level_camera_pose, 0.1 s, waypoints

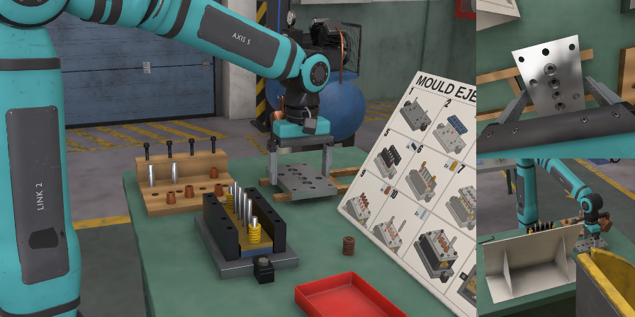R 129 399 1009, 0 100 0, -96 0 -29, 110. Camera 431, 0 34 94, 100 1 0
R532600502500600500404500471110

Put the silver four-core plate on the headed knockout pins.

R532601502500600500404500470110
